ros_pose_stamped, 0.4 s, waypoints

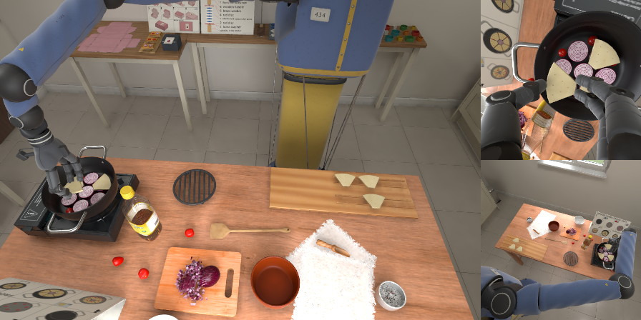R 809 -804 231, 17 7 -98, -93 -31 -18, 52, tips 0 -38 176, 15 36 178, -15 37 177. Base. Camera 1222 -150 970, -63 -13 -77, -17 98 -3
pose: {position: {x: 0.8091, y: -0.8043, z: 0.2314}, orientation: {x: -0.808, y: 0.583, z: -0.051, w: 0.077}}
gripper: {position: 0.0520}
thumb: {thumb_x: 0.0000, thumb_y: -0.0376, thumb_z: 0.1764}
index: {index_x: 0.0152, index_y: 0.0365, index_z: 0.1775}
middle: {middle_x: -0.0152, middle_y: 0.0372, middle_z: 0.1774}
base: {forward: 0.0000, left: 0.0000, turn_left: 0.000}

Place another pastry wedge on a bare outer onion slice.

pose: {position: {x: 0.8250, y: -0.8127, z: 0.2291}, orientation: {x: -0.795, y: 0.598, z: -0.061, w: 0.078}}
gripper: {position: 0.0373}
thumb: {thumb_x: 0.0000, thumb_y: -0.0352, thumb_z: 0.1763}
index: {index_x: 0.0152, index_y: 0.0338, index_z: 0.1770}
middle: {middle_x: -0.0152, middle_y: 0.0359, middle_z: 0.1778}
base: {forward: 0.0000, left: -0.0001, turn_left: -0.001}
